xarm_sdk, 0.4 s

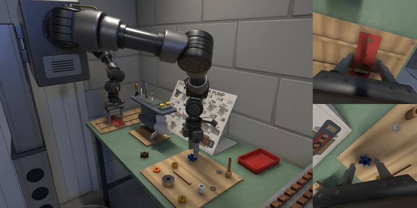R 487 -354 45, 0 0 -100, -41 -91 0, 58. L 363 233 27, 0 0 -100, -100 -4 0, 74. Base. Camera -77 -959 560, 50 80 -34, 84 -54 -3
right.set_servo_cartesian([487.5, -354.3, 45.4, 179.8, -0.2, -23.9])
right.set_gripper_position(447)
left.set_servo_cartesian([363.5, 233.3, 26.9, 180.0, 0.1, -87.8])
left.set_gripper_position(570)
base.move(0.0, 0.0, 0.0)

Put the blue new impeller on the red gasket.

right.set_servo_cartesian([487.5, -354.5, 45.3, 179.8, -0.2, -23.9])
left.set_servo_cartesian([363.4, 232.9, 19.8, 180.0, 0.1, -87.8])
